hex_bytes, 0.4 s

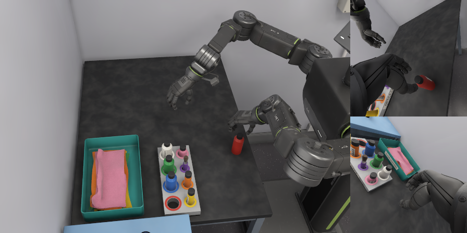R 46 926 927, -1 100 0, -89 -1 -45, 36, tips 12 15 104, 18 64 105, 3 64 105, -11 64 102, -24 66 92. L 268 973 851, 0 100 0, 84 0 -55, 37, tips 12 -14 104, 18 -64 105, 3 -64 106, -11 -65 102, -23 -66 92. Base. Camera 1107, 2 73 68, 100 -3 0

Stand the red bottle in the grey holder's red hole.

6FC73E7F58008008008D380080080080080080080080080080080080080080080081C7EF936800800800886800800800800800800800800800800800800800800800800800800
